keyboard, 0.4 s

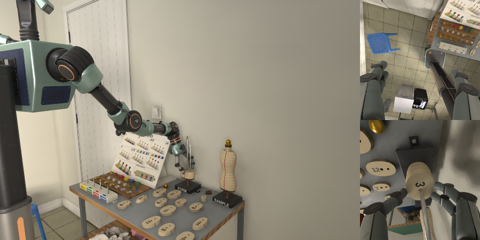R 31 476 1236, 38 90 -22, 66 -10 74, 50, tips 0 -34 145, 12 36 147, -12 30 146. L -738 64 1364, 0 100 0, 87 0 -50, 126, tips 0 75 145, 12 -74 147, -12 -74 147. Base. Camera 591, 0 16 99, 100 2 0

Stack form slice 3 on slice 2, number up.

R> f1 z9 thumb 0 -4 0 index 0 3 0 middle 0 5 0
